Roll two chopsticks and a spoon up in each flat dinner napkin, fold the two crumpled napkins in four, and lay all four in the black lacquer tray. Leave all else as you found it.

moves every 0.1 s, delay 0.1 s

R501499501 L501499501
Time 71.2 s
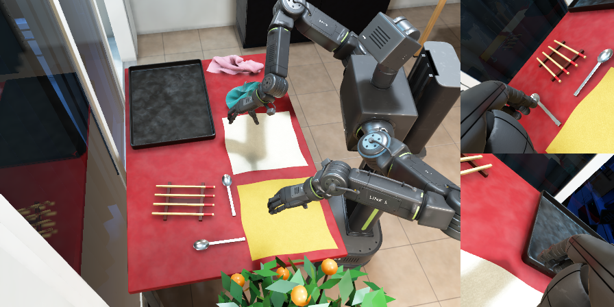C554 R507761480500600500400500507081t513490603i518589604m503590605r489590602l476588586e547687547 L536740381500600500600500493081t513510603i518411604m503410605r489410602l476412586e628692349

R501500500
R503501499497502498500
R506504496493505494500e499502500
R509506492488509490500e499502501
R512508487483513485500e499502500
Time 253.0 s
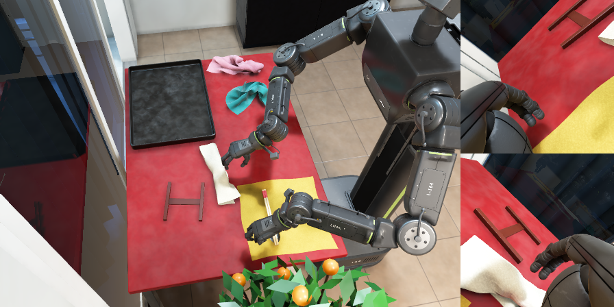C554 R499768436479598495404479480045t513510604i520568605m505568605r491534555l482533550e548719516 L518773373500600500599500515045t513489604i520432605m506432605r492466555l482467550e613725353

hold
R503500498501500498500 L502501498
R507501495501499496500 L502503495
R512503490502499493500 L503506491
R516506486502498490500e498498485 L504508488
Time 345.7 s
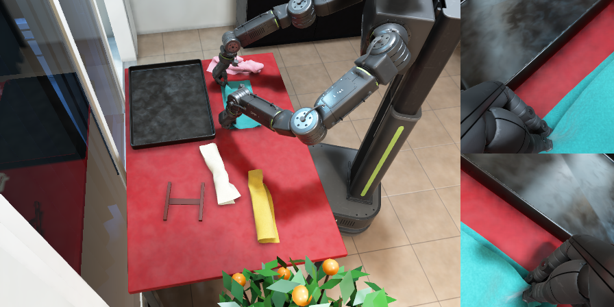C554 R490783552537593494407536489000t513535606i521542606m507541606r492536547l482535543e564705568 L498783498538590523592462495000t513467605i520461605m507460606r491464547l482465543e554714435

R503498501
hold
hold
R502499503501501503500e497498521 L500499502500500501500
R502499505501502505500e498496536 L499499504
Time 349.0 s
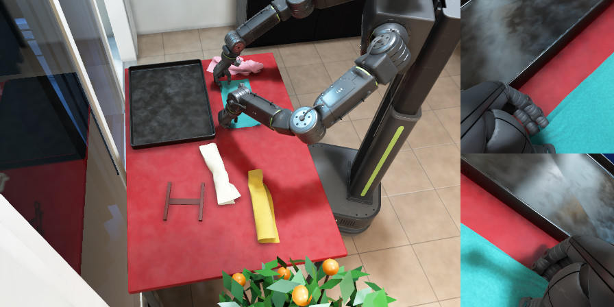C554 R490784554530595494405529492016t513525605i520553605m505554605r492534555l482533550e563702582 L497784500536590523593464495016t513475604i520446605m505447605r491466556l482466549e554715436

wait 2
R500496500500500503500 L499495500500500503500
R497492500499500506500 L497491499500500505500
R497486500499498510500 L496485499500502508500
R501482500499496512500 L498482500500504510500
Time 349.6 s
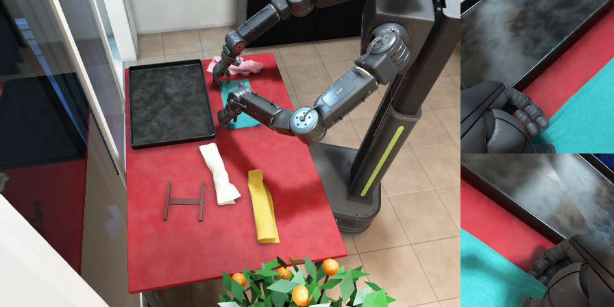C554 R489782554524597494403524491016t513525605i520553605m505554605r492534555l482533550e563701586 L496782499532592523595468494016t513475604i520446605m505447605r491466556l482466549e554714435

R506480500499491512500 L499480501500508510500
R510480499499487510500 L501481502500511509500
R511482500499484507500 L501483502500513508500
R511484499500483506500 L501485503500514507500
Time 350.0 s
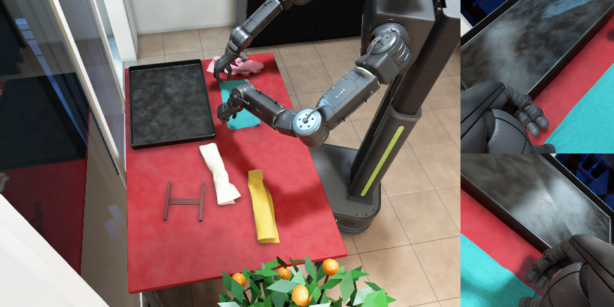C554 R490775554512599496403511478016t513525605i520553605m505554605r492534555l482533550e564695597 L495775500524595520596479483016t513475604i520446605m505447605r491466556l482466549e555712431

R510486500500482505500 L501487502500515506500
R510487499500482505500 L501488503500515506500
R511488500500482504500 L501489503501515505500
R512490499500482504500 L501490503501515505500
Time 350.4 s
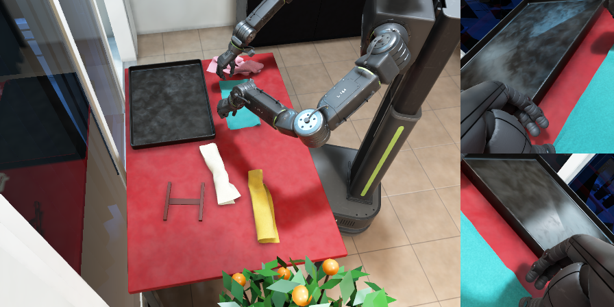C554 R493771554507600498409506458016t513525605i520553605m505554605r492534555l482533550e566693603 L495771500520597516593486466016t513475604i520446605m505447605r491466556l482466549e555709429

R512491499500482504500 L501491503501515505500
R512493497500482504500e504498509 L501493503501515505500
R512494497500483504500 L501494504501515504500
R512494496500483504500 L501494504501515504500
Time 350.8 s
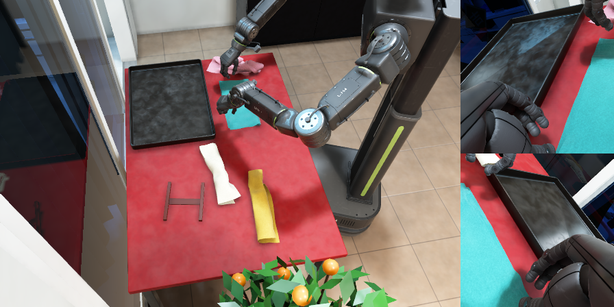C554 R496768553502600500420502440016t513525605i520553605m505554605r492534555l482533550e568691607 L494769501517598513586492450016t513475604i520446605m505447605r491466556l482466549e555708428

R513495495500482503500 L501494505501516504500
R513495494500482503500 L501494506502516504500
R513495493500482503500 L502494507502516504500
R513495493500482504500 L502495507502515503500
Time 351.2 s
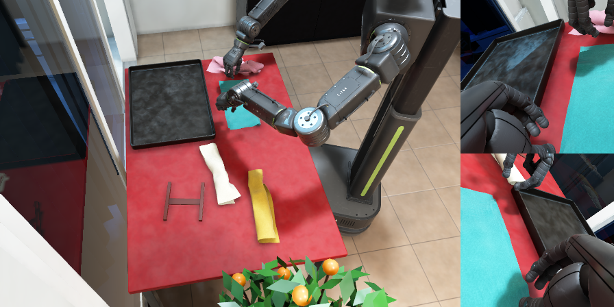C554 R500767551498600500434499425016t513525605i520553605m505554605r492534555l482533550e570693610 L494767503515598512575496434016t513475604i520446605m505447605r491466556l482466549e554707428

R513495492499482504500 L502495508502515503500
R514496492499482504500 L501496508502515503500
R514497491499482503500 L501496509502516503500
R514497491500482503500 L501496509502516503500
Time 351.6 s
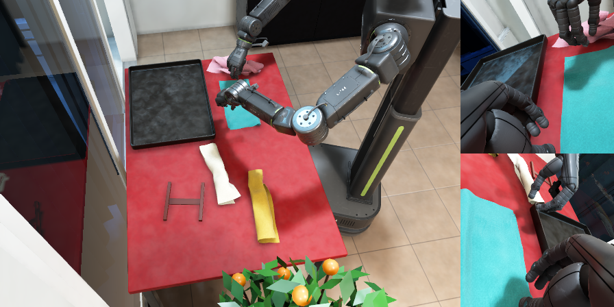C554 R504766548494600499452496412016t513525605i520553605m505554605r492534555l482533550e572696611 L495766506514598512562500422016t513475604i520446605m505447605r491466556l482466549e553707430

R514497490500482503500 L502496509502516502500
R514497490500482504500e501505499 L502497509501516502500
R514497490500482504500e500505498 L502497509501515502500
R514498490500482504500e500505497 L502497509502515502500e492501513
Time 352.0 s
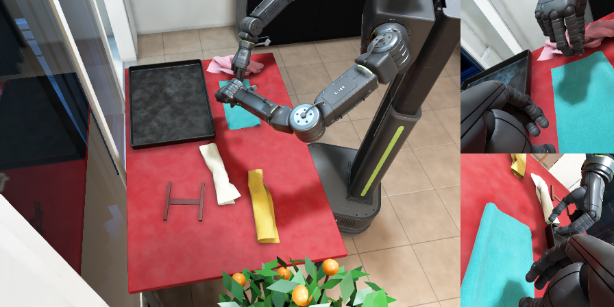C554 R508765544490599497472494404016t513525605i520553605m505554605r492534555l482533550e572697611 L495765509514598511546503411016t513475604i520446605m505447605r491466556l482466549e552708433

R514498490499483503500e500506496 L502497509502515502500
R514498490499483503500 L501498508501514501500
R513499490500484503500 L501498508501512501500
R511499491500486503500 L501498507501511501500
